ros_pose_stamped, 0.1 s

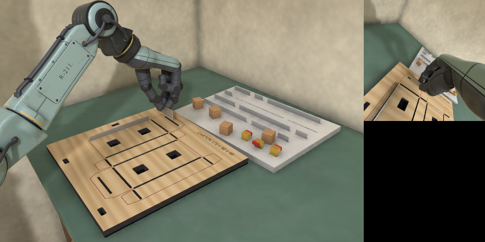R 635 42 82, 5 -9 -100, 98 -17 6, 0, tips 19 48 148, 30 65 150, 8 64 150, -13 51 67. Base. Camera 142 -534 447, 61 63 -48, 70 -71 -5
pose: {position: {x: 0.6351, y: 0.0422, z: 0.0817}, orientation: {x: 0.765, y: 0.642, z: -0.010, w: 0.049}}
gripper: {position: 0.0000}
thumb: {thumb_x: 0.0195, thumb_y: 0.0484, thumb_z: 0.1483}
index: {index_x: 0.0303, index_y: 0.0650, index_z: 0.1498}
middle: {middle_x: 0.0075, middle_y: 0.0639, middle_z: 0.1495}
ring: {ring_x: -0.0134, ring_y: 0.0513, ring_z: 0.0669}
base: {forward: 0.0000, left: 0.0000, turn_left: 0.000}

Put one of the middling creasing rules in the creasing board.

pose: {position: {x: 0.6245, y: 0.0555, z: 0.0622}, orientation: {x: 0.765, y: 0.643, z: -0.010, w: 0.048}}
thumb: {thumb_x: 0.0209, thumb_y: 0.0634, thumb_z: 0.1431}
index: {index_x: 0.0289, index_y: 0.0579, index_z: 0.1472}
middle: {middle_x: 0.0079, middle_y: 0.0562, middle_z: 0.1459}
ring: {ring_x: -0.0134, ring_y: 0.0509, ring_z: 0.0676}
base: {forward: -0.0001, left: 0.0000, turn_left: 0.000}
